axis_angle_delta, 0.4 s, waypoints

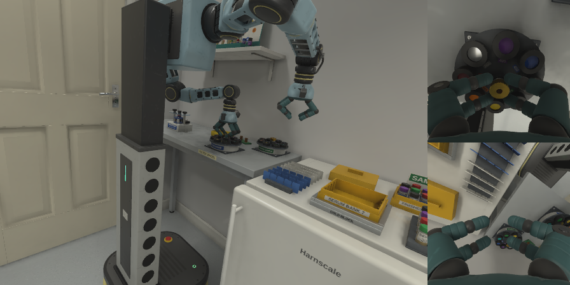R 270 -421 1048, 15 9 -98, -50 86 0, 24, tips 18 -20 109, 19 20 109, -19 20 109, -19 -20 109. L 279 -97 901, 0 0 -100, 10 -99 0, 14, tips 19 15 109, 19 -16 109, -19 -16 109, -19 15 109. Base. Camera -475 -759 1130, 69 68 -25, 71 -69 11

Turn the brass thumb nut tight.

right position: 0.0 0.0 0.0; rotation: -0.96 -0.26 -0.08 0.1; thumb: 0.0 0.0 0.0; index: 0.0 -0.1 0.0; middle: 0.0 -0.1 0.0; ring: 0.0 0.0 0.0
left position: -0.1 0.0 0.0; rotation: 0.03 0.02 -1.00 4.2; gripper: 0.1; thumb: 0.0 -0.3 -0.1; index: 0.0 0.8 0.0; middle: 0.0 0.9 0.0; ring: 0.0 -0.9 0.0
base: 0.0 0.0 0.0
